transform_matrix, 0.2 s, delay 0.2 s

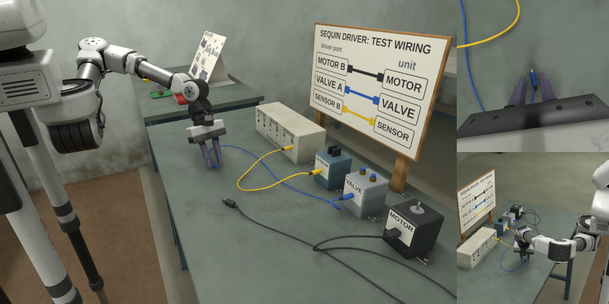R 583 3 22, 4 -34 -94, -99 -13 0, 27. Base. Camera 312 -751 484, 35 81 -48, 90 -42 -6
matrix: 0.118 -0.992 0.044 0.583 -0.933 -0.126 -0.336 0.003 0.339 -0.001 -0.941 0.022; gripper: 0.027
base: 0.000 0.000 0.000

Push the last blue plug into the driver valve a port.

matrix: 0.120 -0.992 0.045 0.583 -0.933 -0.128 -0.336 0.003 0.339 -0.001 -0.941 0.014
